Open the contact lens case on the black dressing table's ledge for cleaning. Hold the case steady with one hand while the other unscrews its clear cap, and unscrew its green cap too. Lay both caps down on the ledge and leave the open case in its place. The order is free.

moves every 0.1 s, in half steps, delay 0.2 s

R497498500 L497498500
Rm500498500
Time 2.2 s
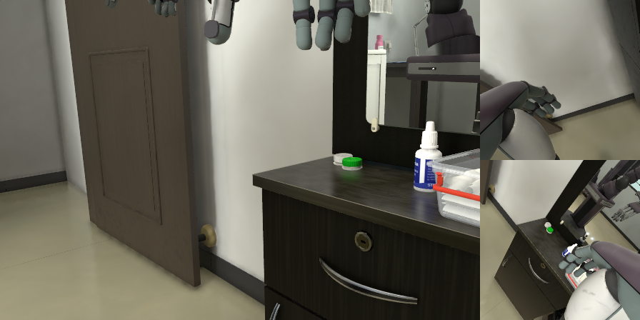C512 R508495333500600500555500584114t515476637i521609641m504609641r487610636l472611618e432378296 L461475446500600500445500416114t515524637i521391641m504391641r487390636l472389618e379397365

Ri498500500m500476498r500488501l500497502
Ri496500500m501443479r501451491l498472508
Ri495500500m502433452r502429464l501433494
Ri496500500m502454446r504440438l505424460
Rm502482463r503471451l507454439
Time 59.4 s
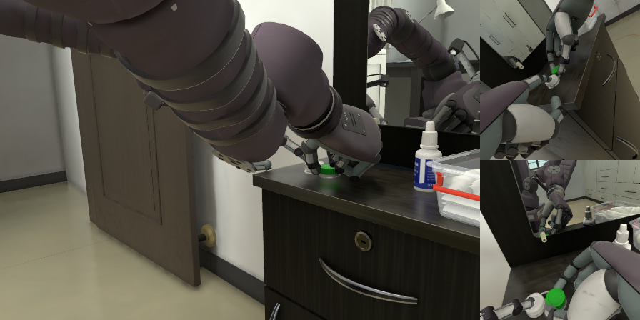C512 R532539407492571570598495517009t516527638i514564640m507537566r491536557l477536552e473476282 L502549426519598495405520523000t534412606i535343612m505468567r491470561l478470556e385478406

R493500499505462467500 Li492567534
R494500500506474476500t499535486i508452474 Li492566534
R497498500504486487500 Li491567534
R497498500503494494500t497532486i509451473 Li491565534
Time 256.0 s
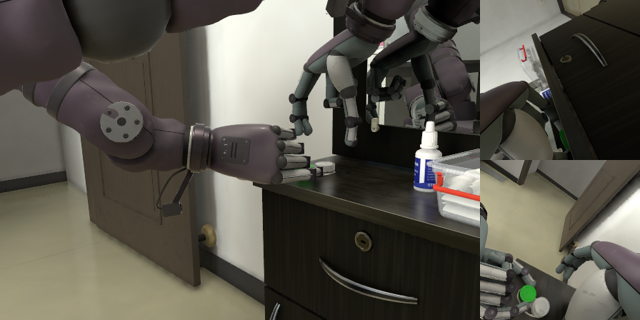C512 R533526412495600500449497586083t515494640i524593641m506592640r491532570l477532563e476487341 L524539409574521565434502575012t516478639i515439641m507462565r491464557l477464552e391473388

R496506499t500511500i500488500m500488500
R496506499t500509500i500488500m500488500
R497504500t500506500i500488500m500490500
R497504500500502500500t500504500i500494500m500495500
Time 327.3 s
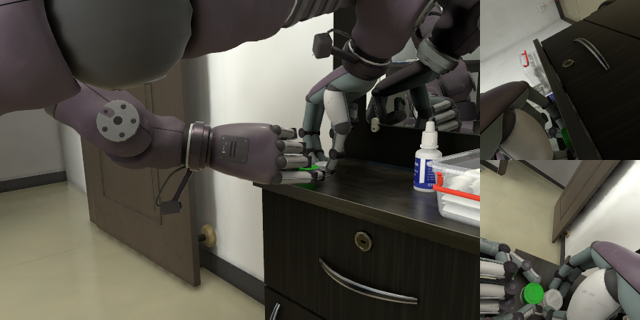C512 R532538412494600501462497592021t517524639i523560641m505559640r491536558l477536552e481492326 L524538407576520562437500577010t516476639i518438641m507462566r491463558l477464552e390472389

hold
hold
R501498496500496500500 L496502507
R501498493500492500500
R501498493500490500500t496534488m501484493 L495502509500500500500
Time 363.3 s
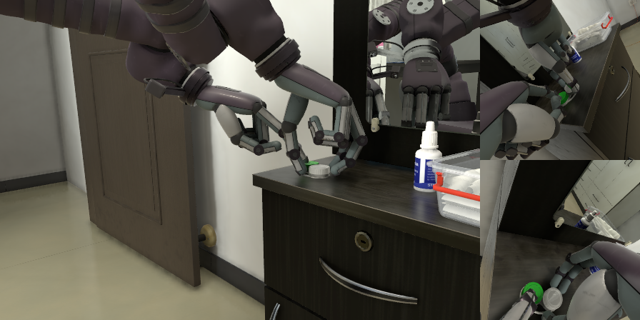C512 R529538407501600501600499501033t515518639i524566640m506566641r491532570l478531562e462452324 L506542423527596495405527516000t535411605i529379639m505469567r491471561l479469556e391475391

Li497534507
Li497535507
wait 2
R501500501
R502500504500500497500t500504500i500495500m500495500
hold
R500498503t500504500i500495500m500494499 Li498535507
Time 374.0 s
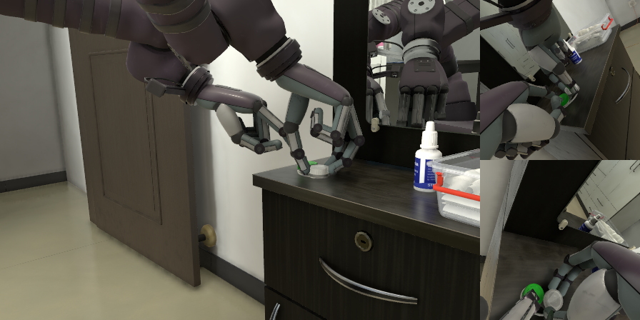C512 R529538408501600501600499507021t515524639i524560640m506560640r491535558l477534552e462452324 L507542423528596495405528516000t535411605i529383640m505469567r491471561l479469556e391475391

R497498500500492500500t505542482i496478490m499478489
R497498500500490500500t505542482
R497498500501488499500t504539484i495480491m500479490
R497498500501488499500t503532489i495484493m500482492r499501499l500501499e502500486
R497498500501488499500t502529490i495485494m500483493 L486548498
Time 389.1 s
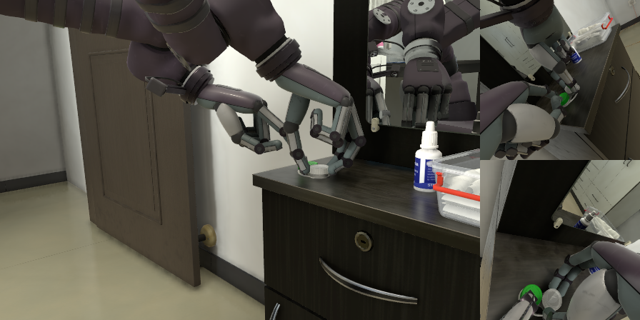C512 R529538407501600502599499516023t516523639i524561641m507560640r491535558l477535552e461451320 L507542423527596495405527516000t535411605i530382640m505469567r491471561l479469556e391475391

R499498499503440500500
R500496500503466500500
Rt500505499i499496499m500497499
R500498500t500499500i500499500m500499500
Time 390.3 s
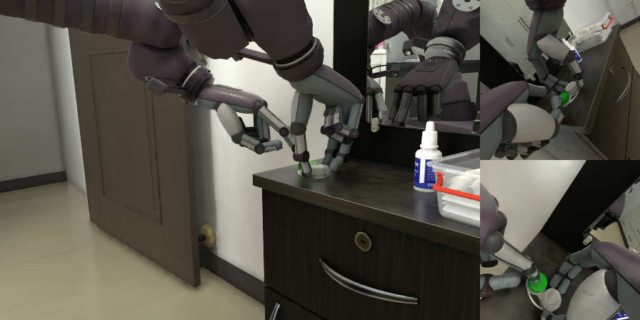C512 R529538407500600503580498560033t516518639i524566641m507566641r491535560l477534554e462451313 L507542423527596495405527516000t535411605i529382640m505469567r491471561l479469556e391475391

R499498501500512500500r500500505l501499505
R499498501500530500500i500500499 Li497532506
R497498500500556500500
R497498500500580500500 Li497533506
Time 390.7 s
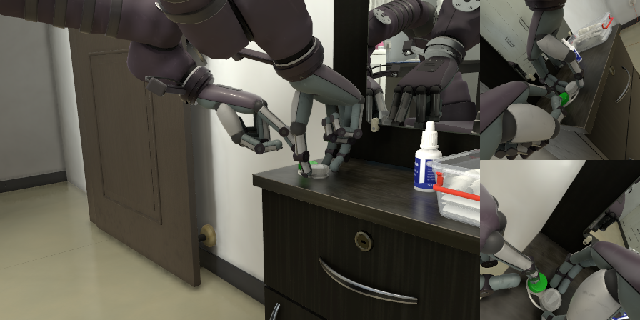C512 R529538407500600503581499558034t515518639i524566641m507566641r491533569l478532562e462451314 L507542423527596495405527516000t535411605i529382640m505469567r491471561l479469556e391475391

R497498500500596500500e501508552
R499498501500606497500
R500498500499600499500
R497498500499584499500
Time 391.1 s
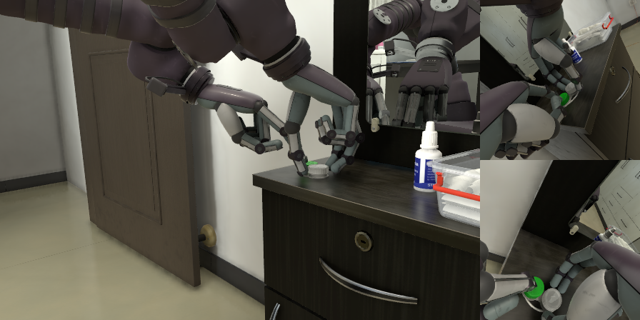C512 R529537407500600503598499519034t515518639i524566640m507566641r491533570l478532562e461451321 L507542423527596495405527516000t535411605i530382640m505469567r491471561l479469556e391475391

R497500500499560499500 Li496532506
hold
R497500500
Li497531506
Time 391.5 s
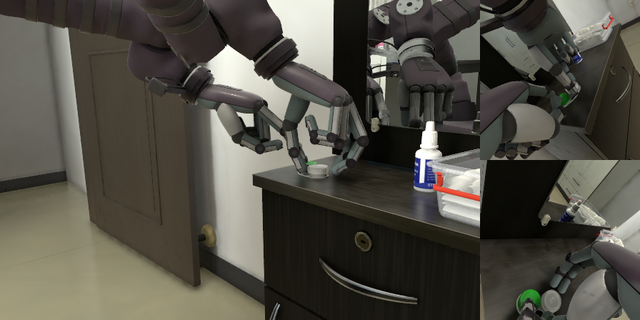C512 R529537407502600503597499475034t515518639i524566640m507566641r491533570l478532562e462454330 L507542423527596495405527516000t535411605i530382640m505469567r491471561l479469556e391475391

hold
hold
R499498501500502500500t500505500i500496500m500495500 Li497531507
hold
R499498501i500496500m500495500
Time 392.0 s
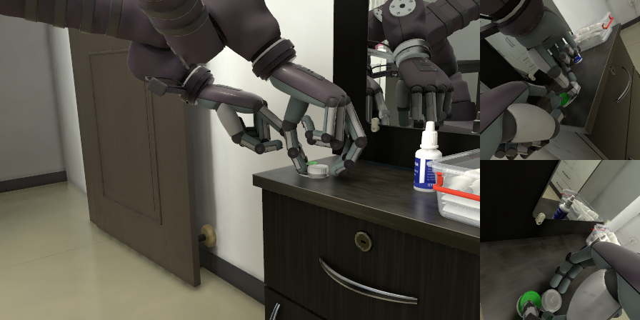C512 R529538407503600502596498471034t515518639i524566640m507566641r491533570l478532562e462454331 L507542423527596495405527516000t535411605i530382640m505469567r491471561l479469556e391475391

R499498501500502500500t500501500i500501500m499500500
Rt500504499i500499500m500499499r500500499 L486542498
R499498501500498500500t501509498i499497499m500497498r500500496l500500497
R500498500500480500500t501511498i499495499m500495498
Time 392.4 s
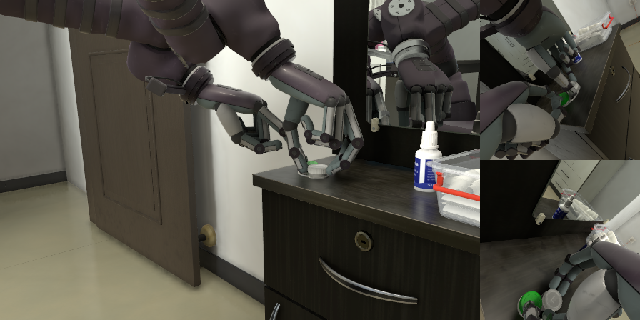C512 R529538407502600502595498470027t515521639i524563640m506562640r491533570l478532562e462455331 L507542423527596495405527516000t535411605i530381640m505469567r491471561l479469556e391475391

R500498500500458500500t501508499i499497499m500496499r500500496l500500497 Li496532507
R501498499500430500500t501509499i500496499m500495499r500501496l500501497e497480441
R500498497500410500500t500510498l500501497 Li496532506
R499498499500398500500i499495499m500494498r500501497l500501497
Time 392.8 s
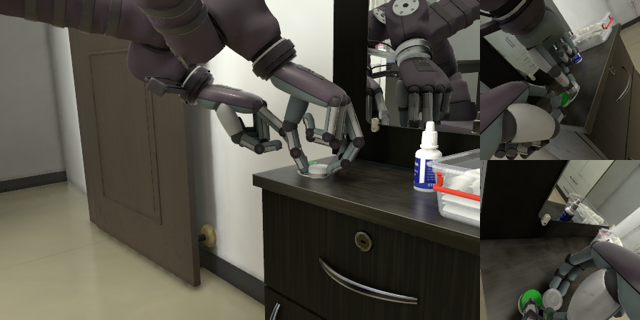C512 R529538407502600502598498482024t515523639i523562640m506561640r491533565l478532559e462454329 L506542423527596495405527516000t535411605i530382640m505469567r491471561l479469556e391475391

R499498499500396500500r500501497l499501497
R499498499501408499500i499494498r500501497
R499496499501426499500r500501497l500501497
R497496500503452500500
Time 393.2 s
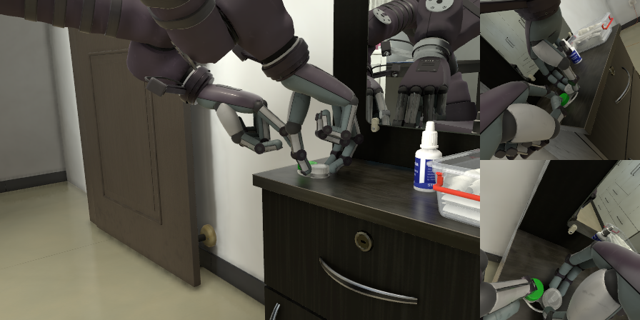C512 R529538407500600502593499536023t516523639i523562641m507561640r491534561l478534555e461451319 L507541423527596495405527516000t535411605i529383640m505469567r491471561l479469556e391475391

Rt499507499i499496499m500496499r500501499l500501499
Rt500502500i500499500m500499500r500500501l499500501
Rt500499500i500501500m500501500
Rt500497500i500503500m500503500l500499501 Li496530506
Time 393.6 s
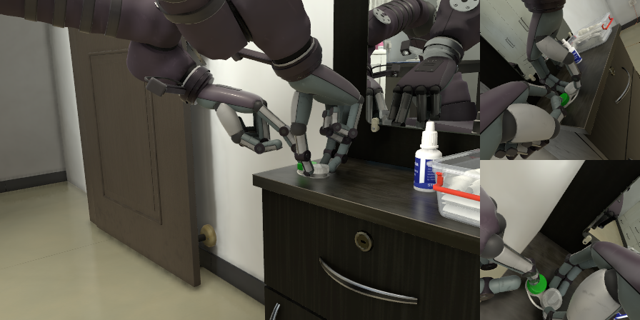C512 R529537407500600503581498559024t516523639i524562641m507561641r491535559l477535553e462451314 L507541423527596495405528516000t535411605i530383640m505469567r491471561l479469556e391475391

Rt500496500i500504500m500504500
Li497529506
Ri500501500m500503500r500499502l500500502
Rr500498506l500499505
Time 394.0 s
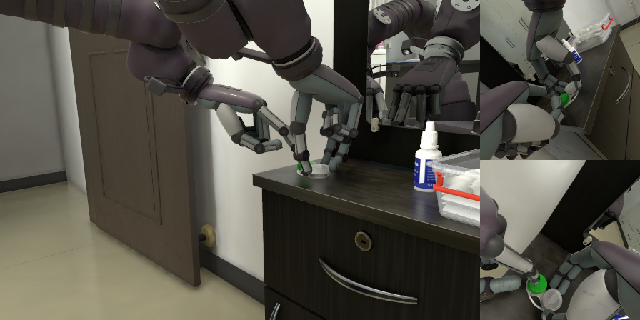C512 R529537407500600503580498559031t516520640i524566641m507565641r491535560l477534554e462450314 L507541423527596495405528516000t535411605i529383640m505469567r491471561l479469556e391475391

Rt499499500r500499507l500499506
Rr500499507l500499505
R499500499500504500500l500499504 Li496528507
R499500499500520500500r500499503e500500506
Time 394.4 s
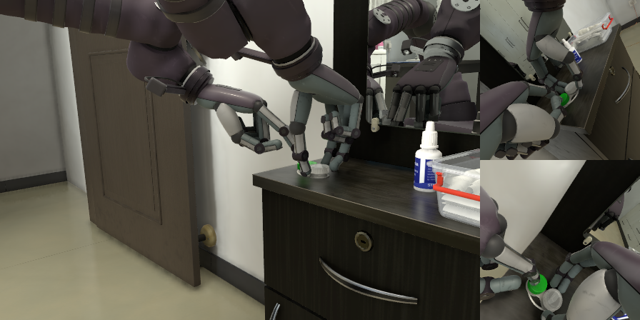C512 R529537407500600503580498559034t515518640i524566641m507567641r491533567l477533560e462450314 L507541423527596495405528516000t535411605i530383640m505469567r491471561l479469556e391475391

R499500499500542500500
R499498501500568500500
R499498501500588500500
R499498501499602499500
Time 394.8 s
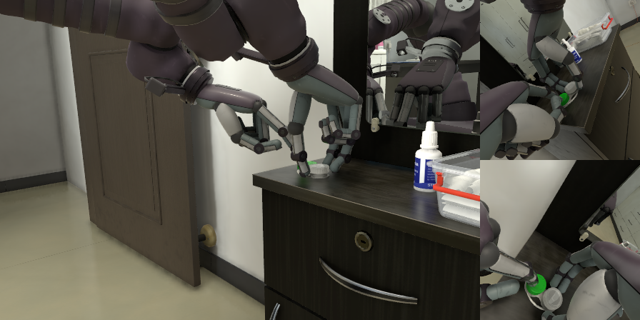C512 R529538407500600503590499544034t515518640i524566641m507567641r491532570l477532562e461450316 L506541423527596495405527516000t535411605i529382640m505469567r491471561l479469556e391475391

R499498501499604499500e506524570 Li497528506
R497498500499592499500
R497498500499574499500
R497498500499546499500
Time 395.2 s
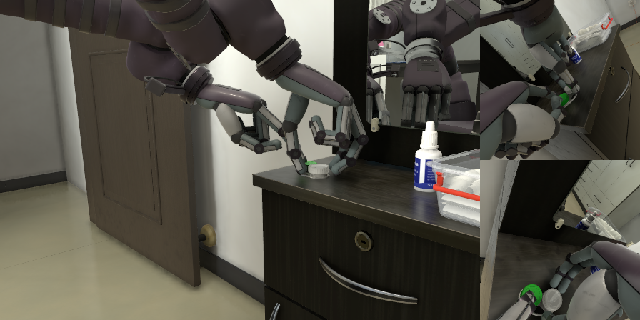C512 R529537407501600503600499490034t515518640i524566641m507567641r491532570l477532562e462453326 L506542423527596495405528516000t535411605i530382640m505469567r491471561l479469556e391475391

R497498500499524499500
hold
hold
hold
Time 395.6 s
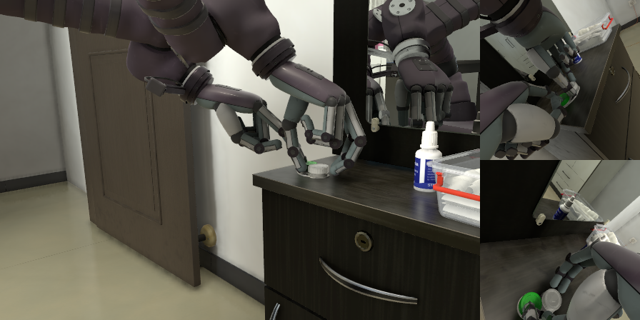C512 R529537407503600502596498470034t515518640i524566641m507567641r491532570l477532562e462455331 L506541423527596495405528516000t535411605i530383640m505469567r491471561l479469556e391475391

Rt500505500i500495500m500494499 Li496528505
hold
Rt500505500i500495500m500494500
Rt500501500i500499500m499500500
Rt500505499i499498499m500499499r500500498l500500499
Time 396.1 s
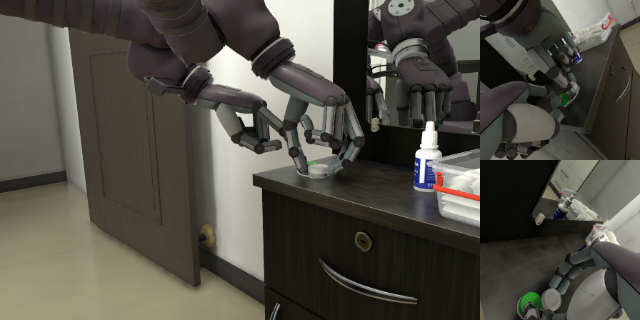C512 R529537407503600502595498470026t515521640i524563641m507562640r491532570l477532562e462455331 L506542423527596495405527516000t535411605i529382640m505469567r491471561l479469556e391475391

Rt501509498i499496498m500497498r500500496l500501497
Rt501510498i499495498 Li496529506
Rt501510498i499494498m500495499r500500496l500501497
R500498500500496500500t501510498r500501496l500501497 Li497529507
R500498500500480500500t501511498i499493499l500501497
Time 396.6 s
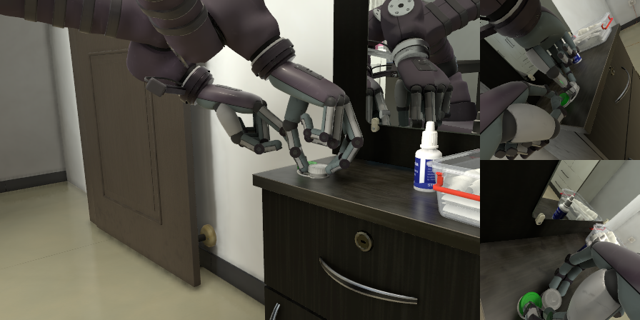C512 R529537407503600502595498470024t515523639i524562640m506561640r491532566l477533560e462455331 L506542423527596495405527516000t535411605i529382640m505469567r491471561l479469556e391475391

R500498500500458500500r500501497l500501497
R500498500500432500500r500501497l500501497
R499500499500410500500e497478432
R499500499500398500500i499493497m500496498r500501497l500501497 Li497530507
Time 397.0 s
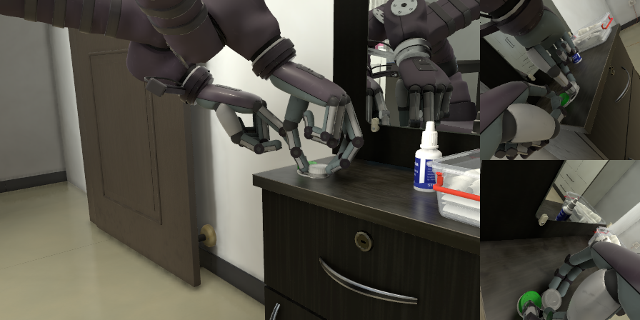C512 R529537407502600502598498478023t516523640i524562641m506560640r491533562l477534556e462454329 L506542423527596495405527516000t535411605i529382640m505469567r491471561l479469556e391475391

R499498499500396500500r500501498
R497498500500408500500t500510498r500502498l500501498
R497498500503426500500i499493498
R497498500503452500500 Li496530507
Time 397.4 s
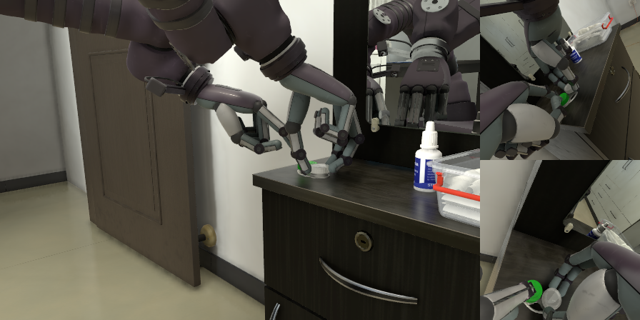C512 R529537407501600502593499536023t516524640i524562641m506560640r491535558l477535552e461450317 L506542423527596495405527516000t535411605i530382640m505469567r491471561l479469556e391475391

Rt500508498i499494498
Rt500503500i500498500m500499500
Rt500499500i500501500m500501500
Rt500497500i500504500m500503500
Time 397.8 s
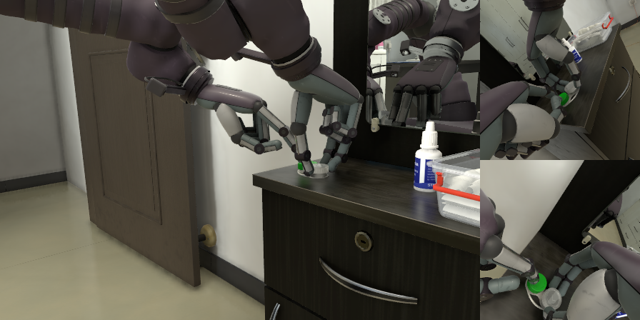C512 R529537407500600503581498559023t516523639i524562641m506560640r491536558l477536552e461450314 L506542423527596495405527516000t535411605i529382640m505469567r491471561l479469556e391475391

Rt500496500i500505500m500505500 Li498531506
Ri500504500
Rt500497500i500501500r500498503l500499502
Rr500498506l501497506
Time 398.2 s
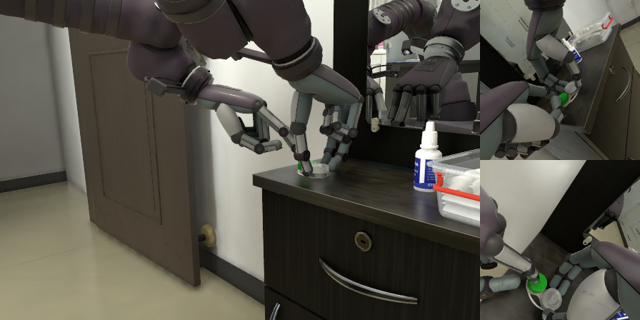C512 R529537407500600503580498560029t516520640i524566641m506564640r491536558l477536552e461450314 L506542423527596495405527516000t535411605i529382640m505469567r491471561l479469556e391475391

Rr500498506l501496507
Rr500499507l500497507 Li497531506
R499498499500504500500r500498506l500499505
R499498499500520500500r500499505
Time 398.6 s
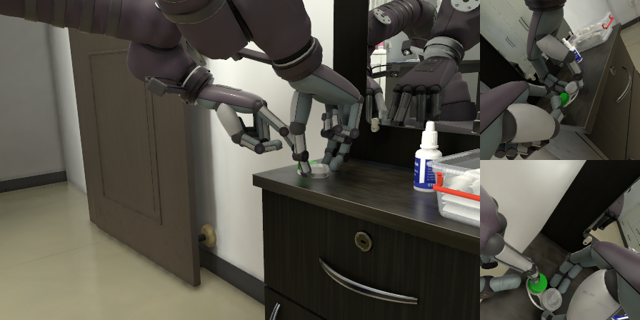C512 R529537407500600503580498560034t516518640i524567641m506566640r491534564l478532558e461450314 L507542423527596495405527516000t535411605i529382640m505469567r491471561l479469556e391475391

R497498500500542500500r500499503 Li498531507
R496498502500568500500l500500501e497500533
R499498501500590500500t499500500
R499498501500602500500
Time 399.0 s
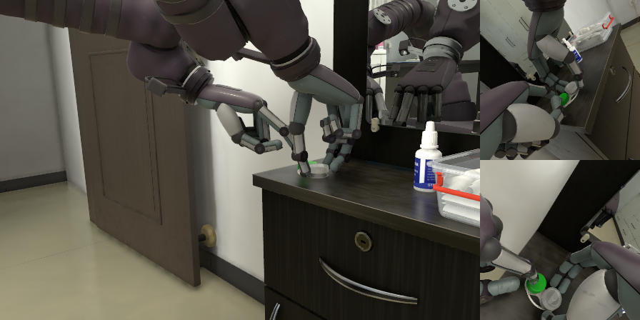C512 R529537407500600503587499548034t516518640i524567641m506566640r491532570l478532562e461450316 L507542423527596495405527516000t535411605i529382640m505469567r491471561l479469556e391475391

R500498500499604499500
R497498500499592499500
R497498500499574499500
R497498500499546499500 Li497532506
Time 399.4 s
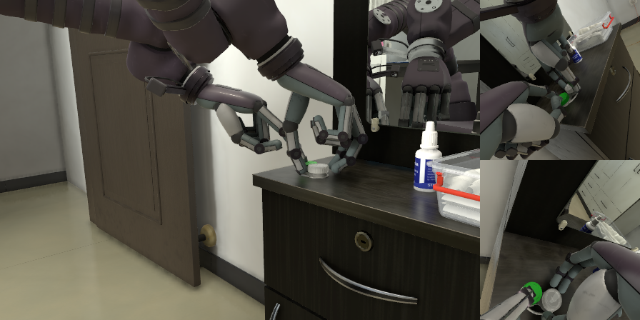C512 R529537407501600503600499496034t515518640i524567641m506566640r491532570l478532563e461452326 L506542423527596495405527516000t535411605i530382640m505469567r491471561l479469556e391475391

hold
hold
Li497532506
R499498499500502500500
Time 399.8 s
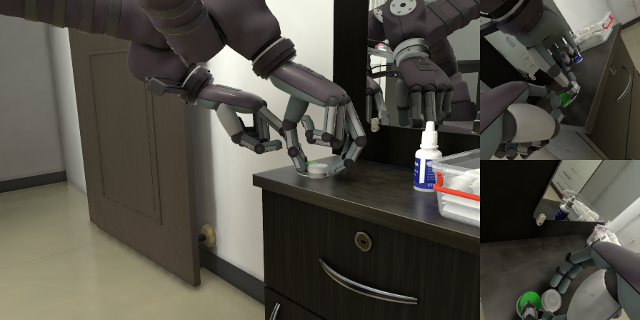C512 R529537407502600503596498471034t515518640i524567641m506566640r491532570l478532563e462454331 L507542423527596495405527516000t535411605i530382640m505469567r491471561l479469556e391475391

hold
hold
hold
R499500501t500505500i500494500m500495500
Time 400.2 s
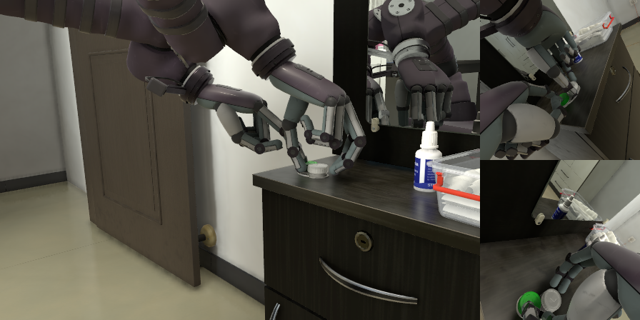C512 R529537407502600502595498470034t515518640i524567641m506566640r491532570l478532563e462454331 L507542423527596495405527516000t535411605i529382640m505469567r491471561l479469556e391475391

R497500503
Rt500505500i500494500m500495500
Rt500501499i499499499m500500499 Li497531507
Rt501505499i499497499m500499499r500500498l500500498
R499498501500498500500t501510498i499495498m500497498r500500496l500500497
R500498500500480500500t501510498e503498481
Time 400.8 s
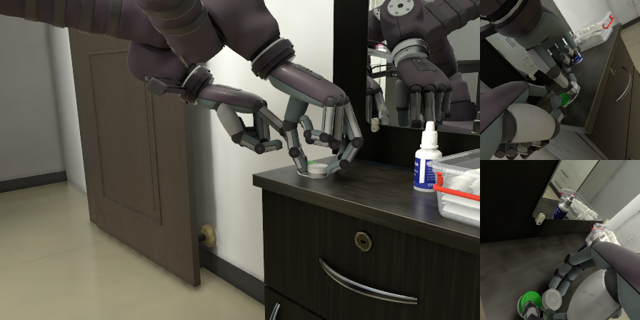C512 R528537407502600502595498470026t515521639i524562641m506562640r491532570l478532562e462454332 L506542423527596495405527516000t535411605i529382640m505469567r491471561l479469556e391475391

R500498500500458500500t501511498i499493498m500495499r500500496l500500497
R500498500500430500500r500501496l500501497
R500498500500410500500l500501497
R499498499500396500500r500501497l500501497 Li498532506
